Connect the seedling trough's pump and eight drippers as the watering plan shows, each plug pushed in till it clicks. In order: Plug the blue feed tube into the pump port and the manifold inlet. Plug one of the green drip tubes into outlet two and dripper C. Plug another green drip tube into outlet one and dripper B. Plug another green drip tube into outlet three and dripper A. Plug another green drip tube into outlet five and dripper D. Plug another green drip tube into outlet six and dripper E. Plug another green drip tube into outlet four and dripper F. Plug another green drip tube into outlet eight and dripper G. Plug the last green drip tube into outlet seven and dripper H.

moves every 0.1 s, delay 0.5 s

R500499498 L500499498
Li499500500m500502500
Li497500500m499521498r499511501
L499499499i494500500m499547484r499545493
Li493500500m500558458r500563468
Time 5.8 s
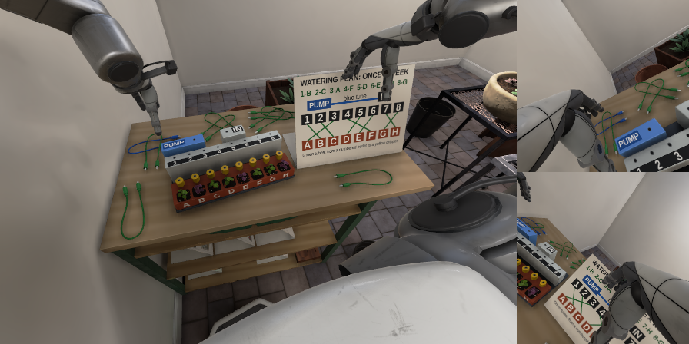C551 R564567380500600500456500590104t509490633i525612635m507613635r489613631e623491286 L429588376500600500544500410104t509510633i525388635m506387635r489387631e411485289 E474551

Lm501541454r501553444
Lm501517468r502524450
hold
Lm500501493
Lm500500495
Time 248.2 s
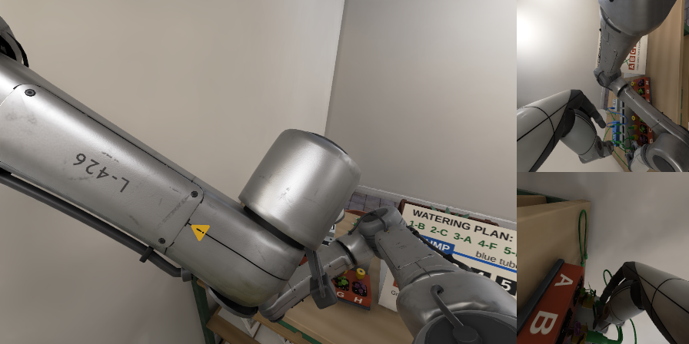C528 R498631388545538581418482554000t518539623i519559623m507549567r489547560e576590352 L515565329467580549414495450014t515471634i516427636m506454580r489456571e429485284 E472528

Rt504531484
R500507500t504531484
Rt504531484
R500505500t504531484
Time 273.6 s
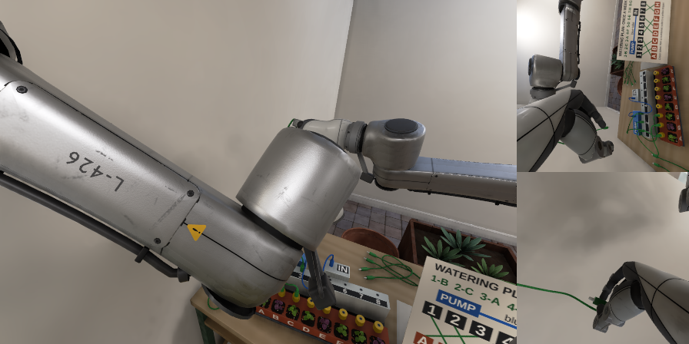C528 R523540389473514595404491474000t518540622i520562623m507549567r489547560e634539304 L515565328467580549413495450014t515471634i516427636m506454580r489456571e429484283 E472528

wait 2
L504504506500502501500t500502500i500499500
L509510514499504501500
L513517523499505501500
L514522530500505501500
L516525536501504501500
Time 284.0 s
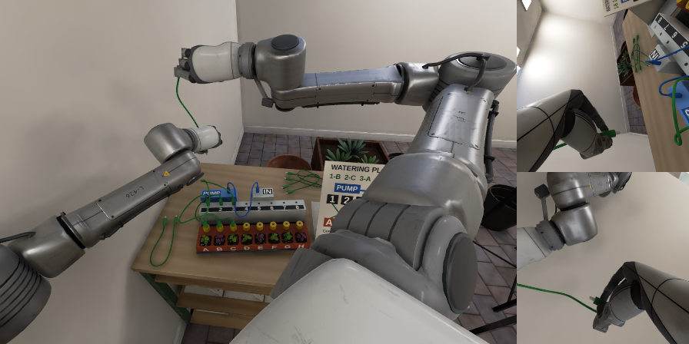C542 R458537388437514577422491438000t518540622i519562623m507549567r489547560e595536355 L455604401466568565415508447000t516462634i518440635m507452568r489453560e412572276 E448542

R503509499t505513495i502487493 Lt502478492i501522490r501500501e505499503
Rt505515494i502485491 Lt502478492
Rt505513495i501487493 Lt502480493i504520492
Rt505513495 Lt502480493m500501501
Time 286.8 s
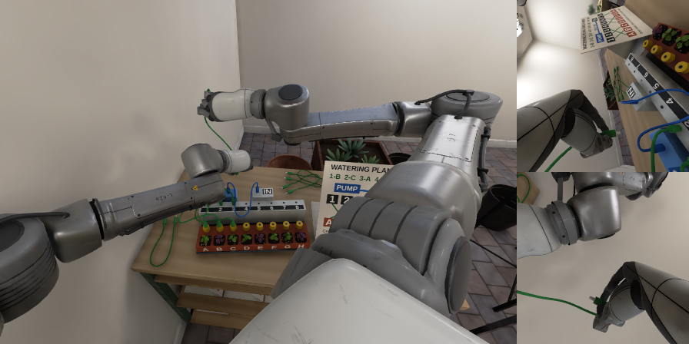C542 R467563393447519583415493447000t518540622i519563623m507549567r489547560e599551352 L482622391482573565404502471001t516463634i518440636m507452568r489453560e419563282 E448542

R513534504500504499500t504513495 L506516477499503501500t505458478i509541474
R510528503500503500500t504513495 L500514494t505460479i509540475
R506520502500502500500t504513495 L498513513498501500500t504464482i508537478
R503512501t504513495 L499513523t503471487i506530484m500499499r499500499
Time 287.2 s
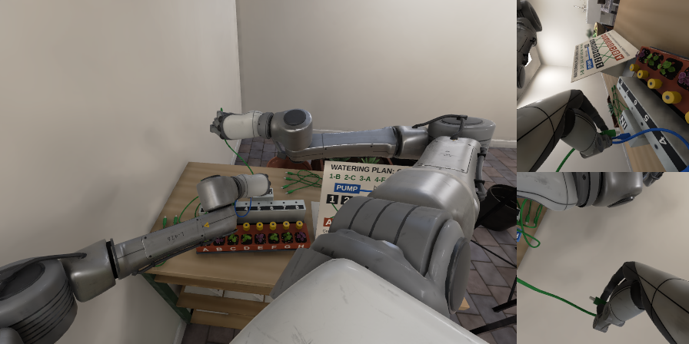C542 R473578396453519586412493453000t518540622i519563623m507549567r489547560e603562348 L497631379494567574401506487000t517462634i517440636m507452568r489453560e418581276 E448542

R501507499499501499500t504513495 L500510522t501478492i504523490m500499498
R501503498t504513495 L500506515t502474489i505527487m500500499
R500500497t504513495 L499501506t502473489
Rt504513495 L499499500t501480493i503521491
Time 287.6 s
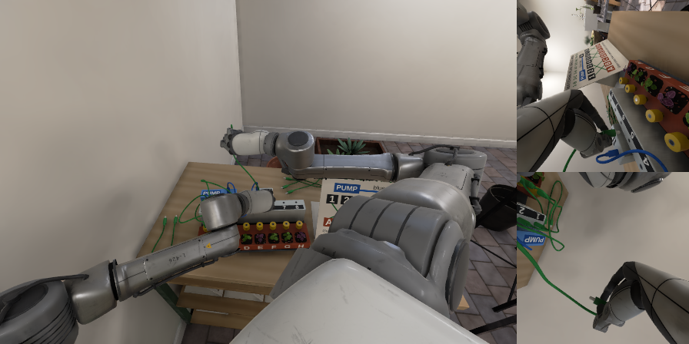C542 R478591398458519589409494458000t518540622i519563623m507549567r489547560e605577342 L500639373497567574401505491000t517462634i518440636m507452568r489453560e417589272 E448542

Lt501480493
Lt502480493m500500501r500500501
Lt501479492
Lt501479492
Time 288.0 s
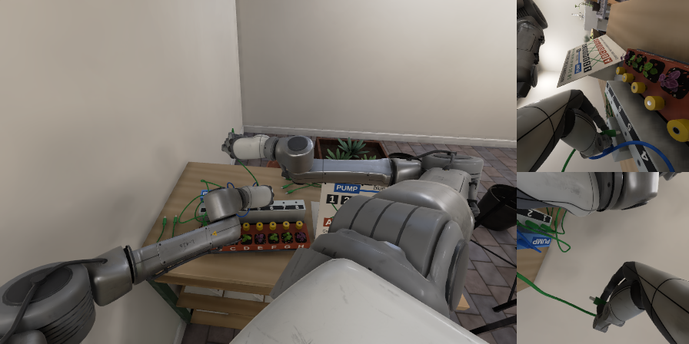C542 R479595398459520589409494459000t518540622i519563623m507549567r489547560e604580340 L500643381497568574401506491000t516462634i518440636m507451566r488453559e423585276 E448542

R499499498 L500499499t501479492
Lt501479492
Lt501479492
L500499498t501479492
Lt501479493
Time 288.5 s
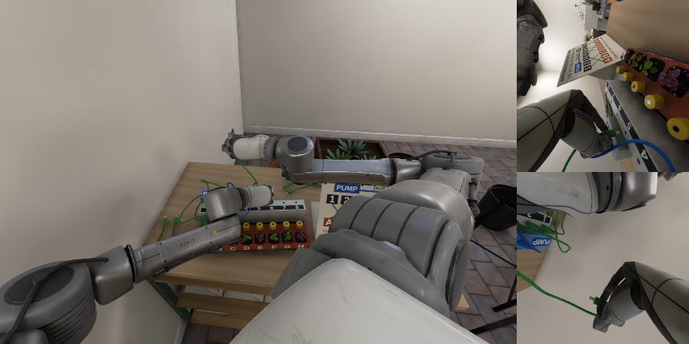C542 R479595398459520589409494459000t518540622i519563623m507549567r489547560e604580340 L500643381497568574401506491001t516463634i517440636m507451567r488453560e424585277 E448542

Lt501479493
Lt501479492
L499500498t501479492
L499503498502500500500t501479492
L499506498503500500500t501479492
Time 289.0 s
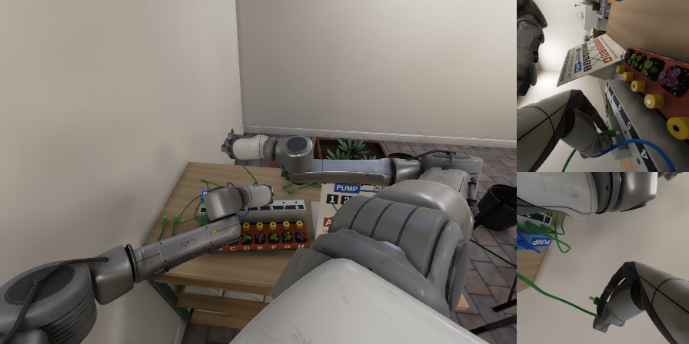C542 R478595398459520589409494459000t518540622i519563623m507549567r489547560e604580340 L499643381497568574401506491001t516463634i518440636m507451567r488453560e424585277 E448542

L500506498t502479493i504522491
L500504499502500500500t502479493
L500504499t502479493
L500504498t502478493
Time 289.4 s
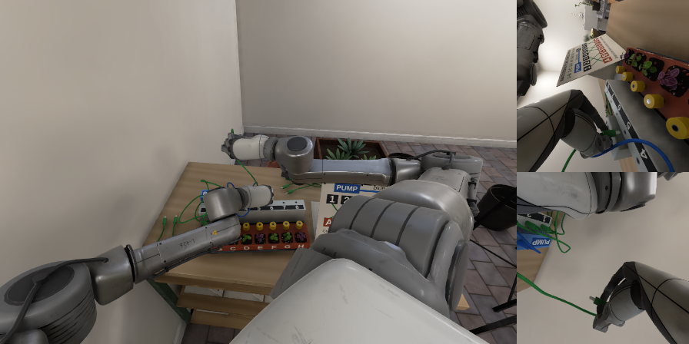C542 R478595398459520589409494459000t518540622i519563623m507549567r489547560e604580340 L499643381497567574401506491001t516463634i518440636m507451567r488453560e424585277 E448542

L500504498t502478492
L500503498t502477492i504523490
Lt503473489i505528487
L500502499t504469486i506532484
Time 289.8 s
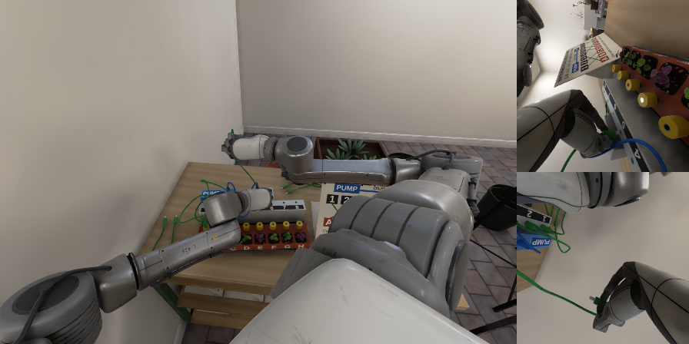C542 R478595398459520589409494459000t518540622i519563623m507549567r489547560e604580340 L499646381497565576401506491001t516463634i517440636m507451567r488453560e425590275 E448542

Lt504465483i506536480
Lt505461481i507540477
Lt506457477i509543472
Lt506457477i509544472
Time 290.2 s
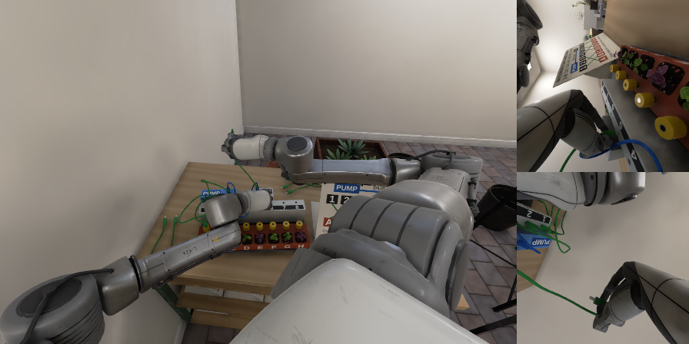C542 R478595398459520589409494459000t518540622i519563623m507549567r489547560e604580341 L499647381497565576401506491001t516463634i518440636m507451568r488453560e425591275 E448542

Lt506457477
Lt506458477
Lt506458477
L500503499t506458477
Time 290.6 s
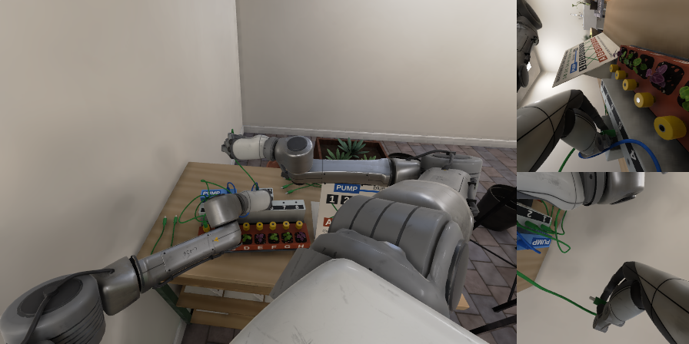C542 R478595398459520589409494459000t518540622i519563623m507549567r489547560e604580341 L499647382497565576401506491000t517462634i518440636m507451568r488453560e426591274 E448542

L500504499t506458477
L500506499t506458477
L500507499t506458477
L500508499t506458477
L500509499t506458477i510545472
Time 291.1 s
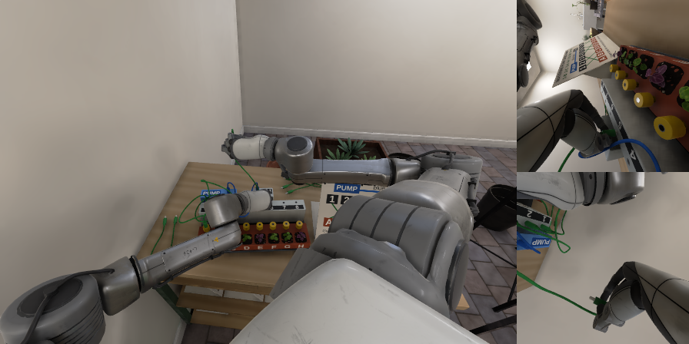C542 R478595398459520589409494459000t518540622i519563623m507549567r489547560e604580341 L499647382497565576401506491000t517461634i518440636m507451568r488453560e426591274 E448542

Lt506458477
Lt506458477
Lt506458477
Lt506458477
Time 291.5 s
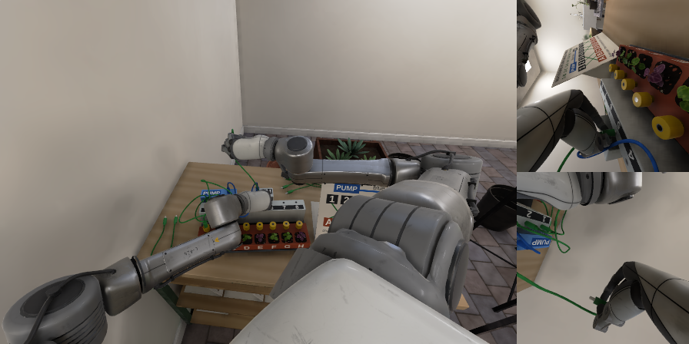C542 R478595398459520589409494459000t518540622i519563623m507549567r489547560e604580341 L499648382497565576401506491000t517461634i517439636m507451568r488453560e426592275 E448542

Lt506458477
Lt506458477
Lt506458477
Lt506458477i510543474
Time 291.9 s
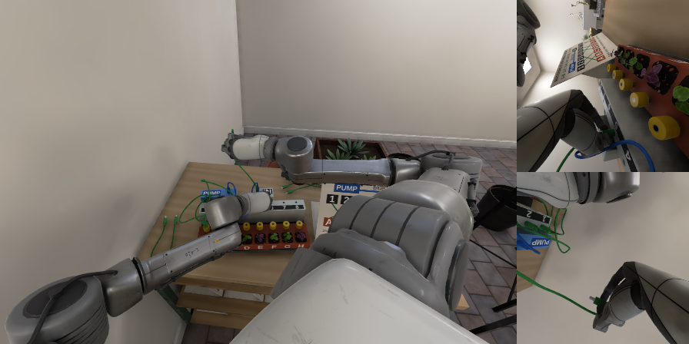C542 R478595399459520589409494459000t518540622i519563623m507549567r489547560e604580341 L499649382497565576401506491000t517461634i517440636m507451568r488453560e427592275 E448542

L501504500t504464482i508538478m500501502r501501501
L501503500t501485494i503517492m500500502r501503506
L500502499t499505500i500494499m500501506r500502507
L500501499t499509500i499488499m499501510r500501506
Lt499510500i499486500r500501506
R500498498 Lt499509500m500500505
L499498498t499506501m500500502
hold
R500500498t502512495i503487493 L500498491t500502500
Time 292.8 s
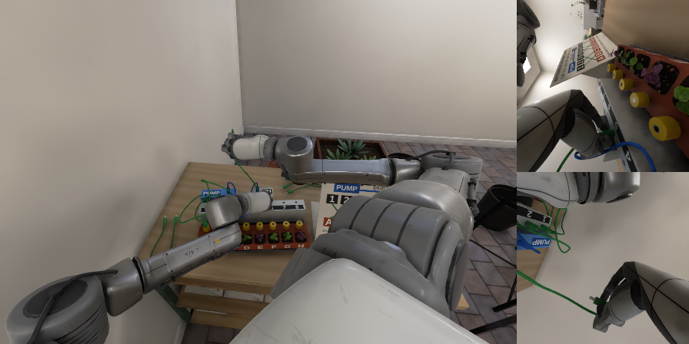C542 R478595398459520589409494459000t518540622i519563623m507549567r489547560e604580341 L499649382497565576401506491003t516464634i517437635m507452572r489456566e427592274 E448542

R500501498 L501496480i499500501
R501504495500501500500 L501494467t500499500i499502501
R501507491500502500500 L501492457i500502500
R503513487500504500500 L501491452500499499500t500497500i500502499
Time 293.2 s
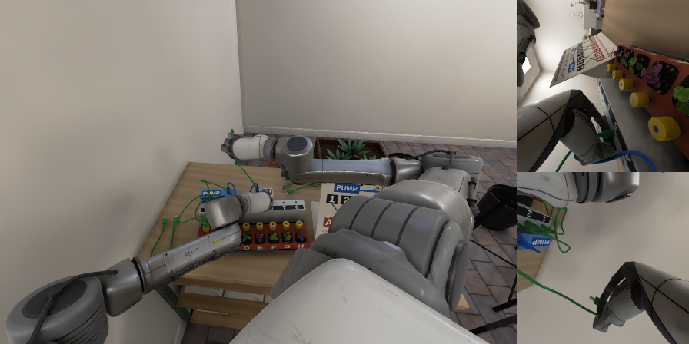C542 R478594398459520589409494459000t518540622i519563623m507549567r489547560e604580341 L499649382497565576401506491018t515474634i517426635m507453580r489457571e427592274 E448542

R505519483500505500500 L502490452501498498500
R507525479499506501500 L498492458505494497500i500501500e488536462
R508529476499506502500 L492495465509490495500t500499500e498547453
R509530476500506502500 L481498471510486494500
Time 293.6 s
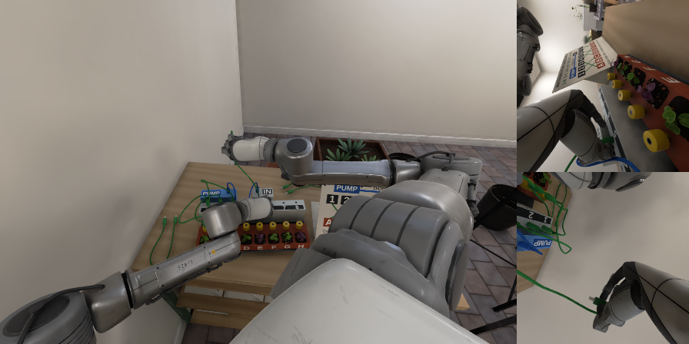C542 R478596397459520589409494460000t518540622i520562623m507549567r489547560e604581340 L499648372497565576401506491018t515474634i516426636m507453580r489457571e421596269 E448542

R508528478500506503500 L472502474510484496500
R507526479501506503500e496538459 L463506475508483499500
R507525480501505502500e495534458 L457507475506482501500
R507524481501504501500e494530457 L454507475503483503500
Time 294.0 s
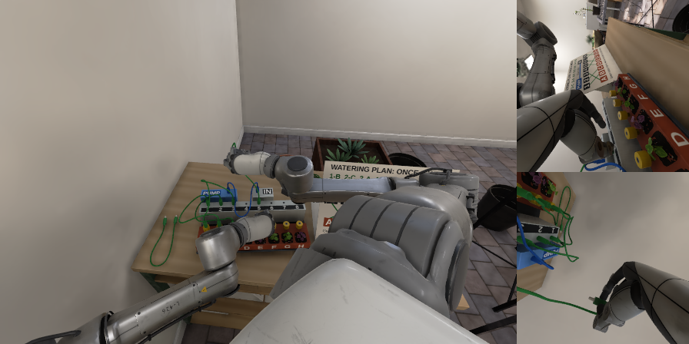C542 R481605391466520592406493467000t518540622i520562623m507549567r489547560e605588335 L499644355495562579402510486015t515472634i516428635m507453580r489457571e413608256 E448542

R506523482500504501500e493528457 L453506475501484504500
R504523481500503501500e491525457 L454503474499484504500
R504525479500503499500 L455500473496485504500e497507469
R503527476501503498500 L461495472494487503500e495503475
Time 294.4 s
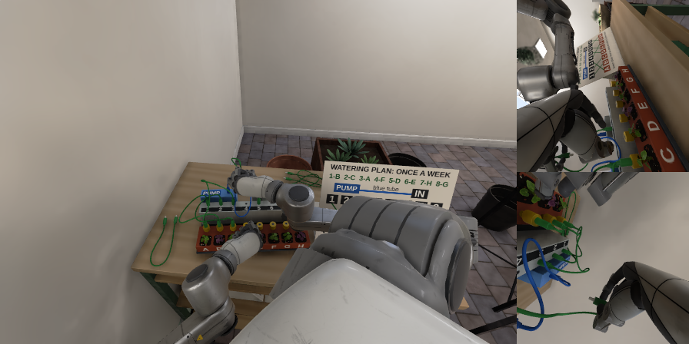C542 R484617382473518595404489475000t518540622i520562623m507549567r489547560e604605319 L485645345480553583407517466015t515471634i516428636m507453580r489457571e416628233 E448542

R502530475500503497500 L467489472492489501500
R501532477500503496500 L479485474492491498500
R500531480500503495500e489510471 L489481480493494497500
R500528486e491507480 L497483487494496497500
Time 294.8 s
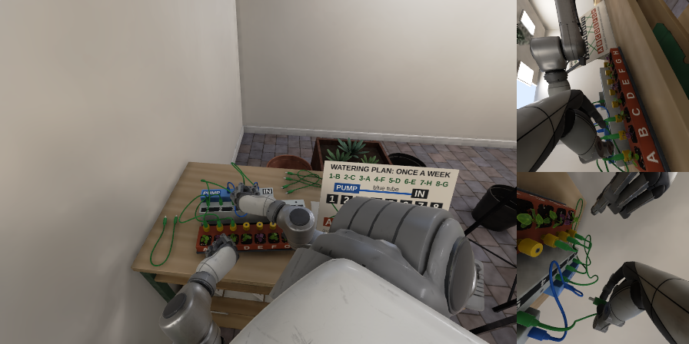C542 R487627375478518596403488480000t518540622i520562623m507549567r489547560e602617301 L466647334460551576417513447015t515471634i516428636m507453580r489457571e416635216 E448542

R500524492499501498500t502513495i501486492e495503491 L501487493496498498500
R501516496e498501498 L503492497
Rt503515494i503485492
R501501498t502512496i502487494
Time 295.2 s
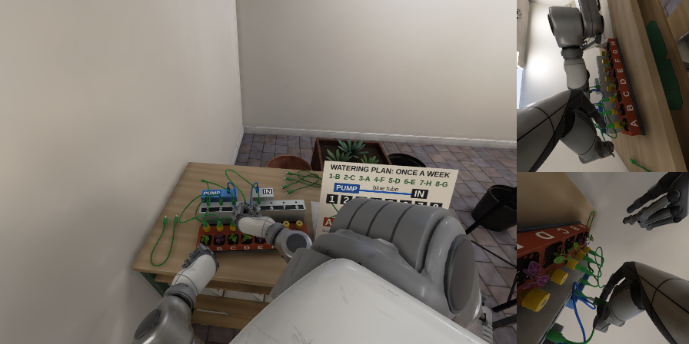C542 R488640366483518597401493484000t518540622i520562623m507549567r489547560e596624283 L454643323451559564425508435015t515471634i516428636m507453580r489457571e412635208 E448542

L500499498500500499500
R500499499i500487493
L500499499500500500500
hold
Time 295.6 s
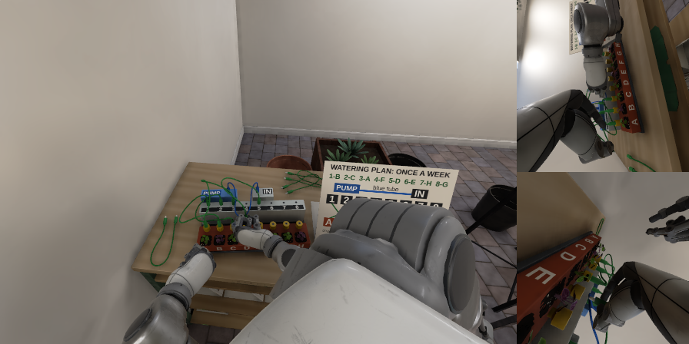C542 R488648363486519597401496486000t518540622i519562623m507549567r489547560e594626277 L454638321451563560426507433015t515471634i516428636m507453580r489457571e411634209 E448542

hold
R500501499497500499500e497502496
R500504498494500497500e494504494
R500506497t503514494i503486492e494504493
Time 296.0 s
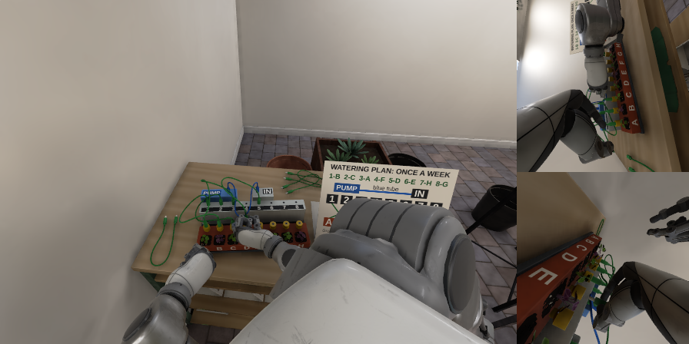C542 R488648363485519597401496486000t518540622i519563624m507549567r489547560e594626277 L454638321451563560426507433015t515471634i516428636m507453580r489457571e411634209 E448542

R500506497t503517492i504483490e495503493
R500505498t503516493i503484491e494503492
R500504499t502512496i502487494e494503492
R501504499e494503493
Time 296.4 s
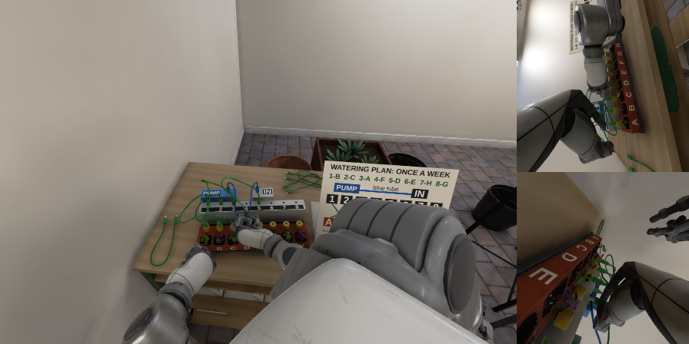C542 R488649363485522596401496486000t518540622i519562623m507549567r489547560e594626277 L454638321451563560426507433015t515471634i516428636m507453580r489457571e411634210 E448542

R501504499e495503493
Rt502514494i503486492e496502495
R500502499t503517493i504483490
Rt503520491i504480488
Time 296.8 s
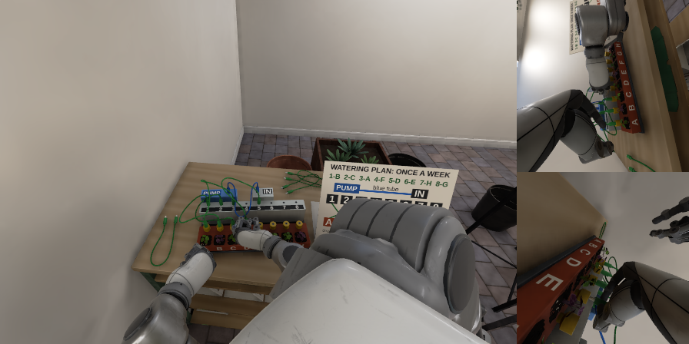C542 R488652363486525596401498486000t518540621i519562623m507549567r489547560e591628274 L454638321451563560426507433015t515471634i516428636m507453580r489457571e411634210 E448542

Rt503523490i505478487
Rt504527487i506475483
R500502500t504528486i506474482e497502496
R500504500t504527486e493504492
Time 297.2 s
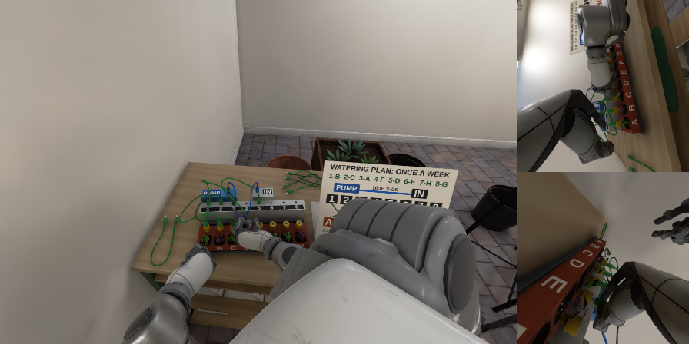C542 R488653363486525596401498486000t518540622i519562623m507549567r489547560e590629271 L454638321451563560426507433015t515471634i516428636m507453580r489457571e411634210 E448542

R500505500t504527486e493504493
R500506500t504527487e496502497
R501508501t504527487e500500503
R500509501t504527487e504499508 L500500500
Rt504527487e505499509
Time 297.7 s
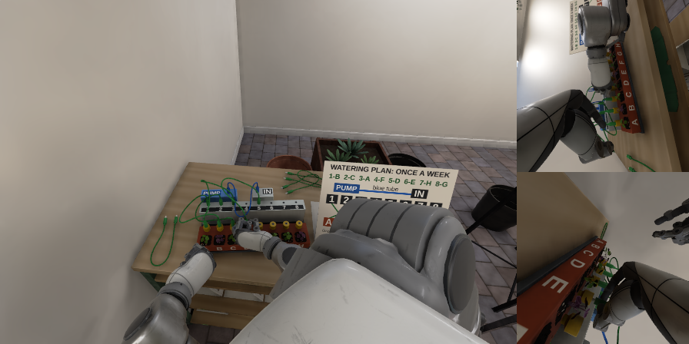C542 R488653363486525596401498486000t518541621i519562623m507549567r489547560e589629270 L454638321451563560426507433015t515471634i516428636m507453580r489457571e411634210 E448542

Rt503527486e503499506
Rt503527486e502500504
Rt503527486e502500504
Rt503527487e502500505
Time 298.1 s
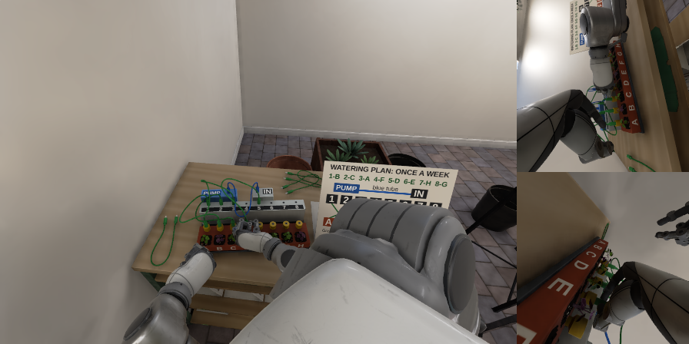C542 R488655363486524596401497486000t518541621i519562623m507549567r489547560e587630269 L454638321451563560426507433015t515471634i516428636m507453580r489457571e411634210 E448542

Rt503527487e502499504
Rt503527487e502499504
Rt503527487e502499504
Rt503527487e502500505
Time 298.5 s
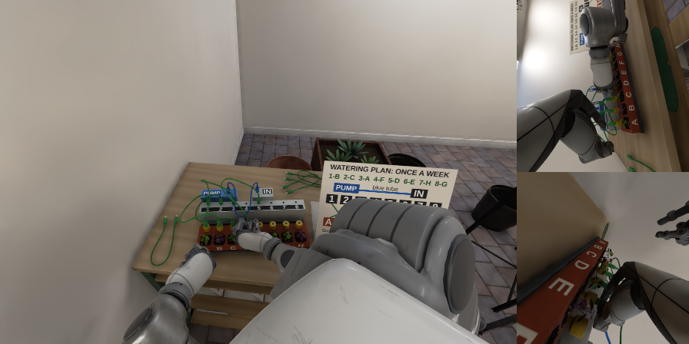C542 R488655364486524596401497486000t518541621i519562623m507549567r489547560e588630270 L454638321451563560426507433015t515471634i516428636m507453580r489457571e410634210 E448542

Rt503527487e502500505
Rt503527487e502500505
Rt503527487e502499504
Rt503527487e502499504
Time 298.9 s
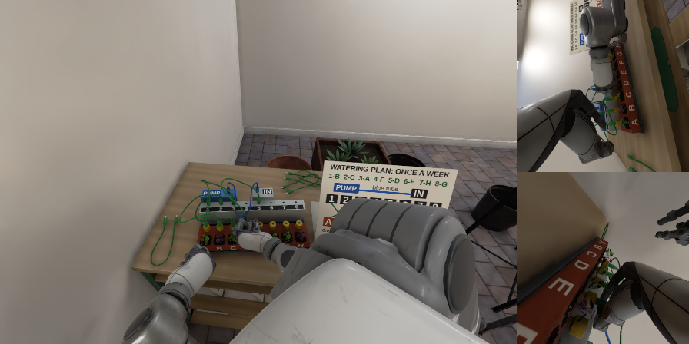C542 R488655364486524596401497486000t518541621i519562623m507549567r489547560e588630270 L454638321451563560426507433015t515471634i516428636m507453580r489457571e410634210 E448542

Rt503527487e502499504
Rt503527487e502500505
Rt503527487e502500505
Rt503527487e502499505
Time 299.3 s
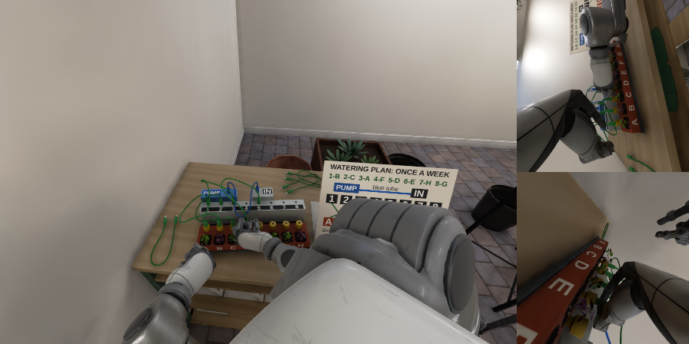C542 R488655364486525596401497486000t518541621i519562623m507549567r489547560e588630270 L454638321451563560426507433015t515471634i516428636m507453580r489457571e410634210 E448542

Rt503527487e502499504
Rt503527487e502499504
Rt503527487e502500505
Rt503527487e502500505
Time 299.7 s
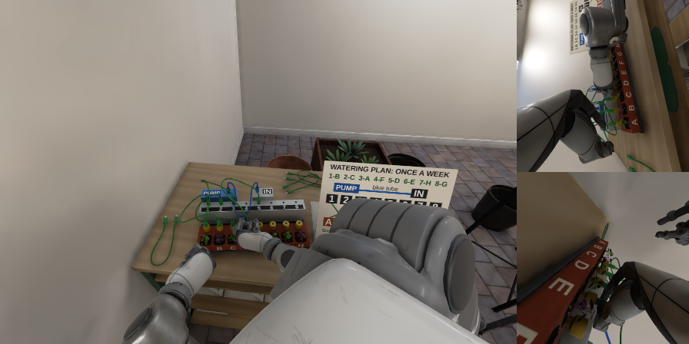C542 R488655364486524596401497486000t518541621i519562623m507549567r489547560e588630270 L454638321451563560426507433015t515471634i516428636m507453580r489457571e410634210 E448542

Rt503527487e502500505
Rt503527487e502499504
Rt503527487e502499504
Rt503527487e502499505
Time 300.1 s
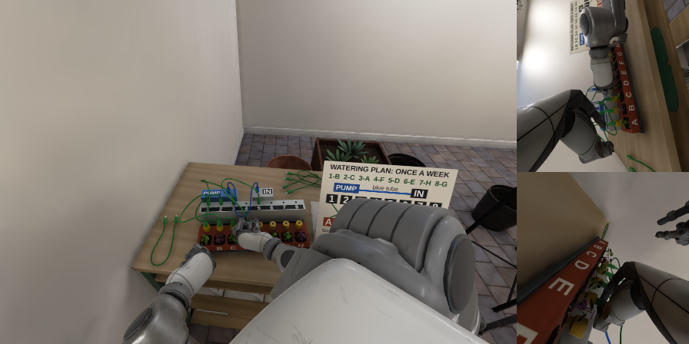C542 R488655364486524596401497486000t518541621i519562623m507549567r489547560e588630270 L454638321451563560426507433015t515471634i516428636m507453580r489457571e410634210 E448542

Rt503527487e502500505
Rt502521491i504479488e502499505
R500503500t500507498i501492497e503499506
R500502500t500499500i500499500e505498508
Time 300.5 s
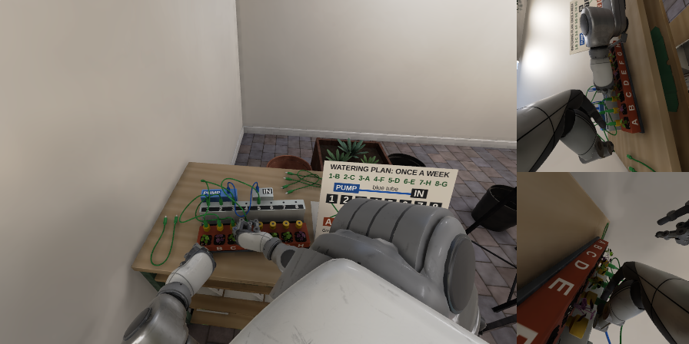C542 R488655364486524596401497486000t518541621i519562623m507549567r489547560e588630270 L454638321451563560426507433015t515471634i516428636m507453580r489457571e410634210 E448542

R500501500i500500499e506498510
R500499501t500500499i500500499e505497510
Rt500500499i500501499e503498507
Rt500498500i500502500
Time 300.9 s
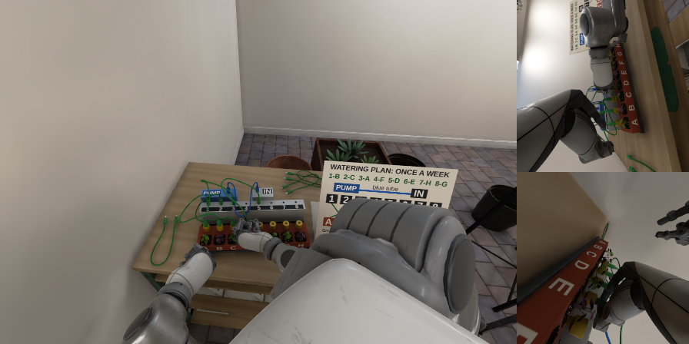C542 R488655364486524596401497486000t518540621i519562623m507549567r489547560e588630270 L454638321451563560426507433015t515471634i516428636m507453580r489457571e410634210 E448542

Rt499493500i499506500m500499504r500498503
R500498497t499492501i499507500m500498507r500499505
R501494488t499495501i499505500m500498508r500499506
R503488478i500501501m500500507r500499506
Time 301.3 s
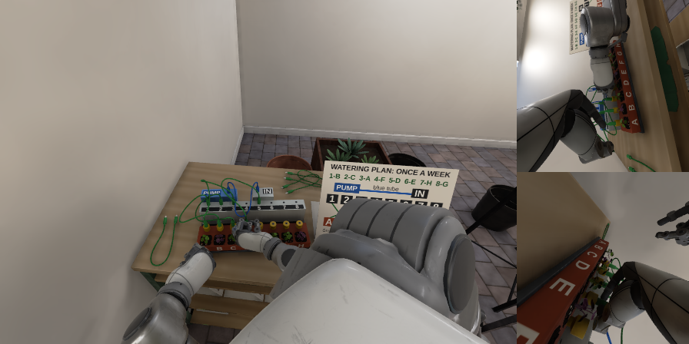C542 R488655363486525596401498486002t518538621i519564623m507549567r489547560e590629272 L454638321451563560426507433015t515471634i516428636m507453580r489457571e410634210 E448542

R505478471500497501500m500500505r500499505
R506468469499493502500m500501504r500498504
R504462478498488503500r500499503
R500461488496484505500
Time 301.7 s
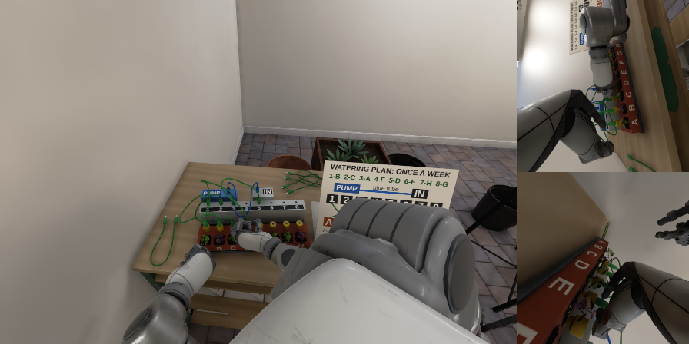C542 R488655363486525596401498486011t517532621i518571623m507547573r489546564e590628273 L454638321451563560426507433015t515471634i516428636m507453580r489457571e411634210 E448542

R497467496494482505500
R496473499492482504500
R496479501492482503500
R497483501491482502500
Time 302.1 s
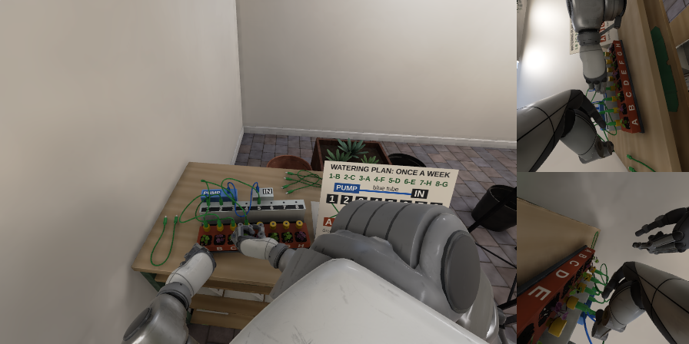C542 R490645352479526594402496480012t516531622i518571624m507547579r489544570e597623268 L454638321451563560426507433015t515471634i516428636m507453580r489457571e411634210 E448542

R498486503491482501500
R500486505491483500500
R501486507492485499500
R502485507494487499500
